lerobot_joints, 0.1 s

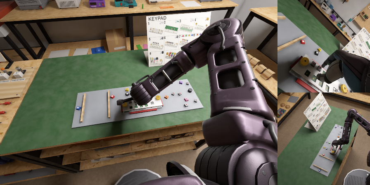R joints 103 42 -134 130 36 -73 122, 440 -155 61, 1 0 -100, 96 -27 1, 12, tips 12 21 105, 12 55 105, 6 37 57, -9 36 50, -18 34 45. Torso joints 720. Base. Head -24 52. Camera 120 -33 554, 57 -25 -78, -40 -92 0
{"j1.pos": 103.2, "j2.pos": 41.9, "j3.pos": -134.0, "j4.pos": 130.3, "j5.pos": 35.6, "j6.pos": -72.8, "j7.pos": 121.6, "grip.pos": 15, "thumb_x.pos": 12.3, "thumb_y.pos": 21.5, "thumb_z.pos": 104.9, "index_x.pos": 12.4, "index_y.pos": 55.3, "index_z.pos": 105.5, "middle_x.pos": 5.8, "middle_y.pos": 37.1, "middle_z.pos": 56.8, "ring_x.pos": -8.7, "ring_y.pos": 35.5, "ring_z.pos": 50.4, "little_x.pos": -18.4, "little_y.pos": 34.4, "little_z.pos": 44.7, "t1.pos": 719.7, "forward.pos": 0.0, "left.pos": 0.0, "turn_left.pos": 0.0, "pan.pos": -23.6, "tilt.pos": 51.6}

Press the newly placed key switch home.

{"j1.pos": 103.2, "j2.pos": 41.5, "j3.pos": -135.1, "j4.pos": 130.8, "j5.pos": 35.2, "j6.pos": -72.3, "j7.pos": 123.0, "grip.pos": 12, "thumb_x.pos": 12.3, "thumb_y.pos": 23.4, "thumb_z.pos": 104.7, "index_x.pos": 12.0, "index_y.pos": 55.3, "index_z.pos": 105.0, "middle_x.pos": 4.8, "middle_y.pos": 36.7, "middle_z.pos": 61.2, "ring_x.pos": -8.7, "ring_y.pos": 34.7, "ring_z.pos": 52.4, "little_x.pos": -18.2, "little_y.pos": 33.5, "little_z.pos": 48.8, "t1.pos": 719.1, "forward.pos": 0.0, "left.pos": 0.0, "turn_left.pos": 0.0, "pan.pos": -23.5, "tilt.pos": 51.6}
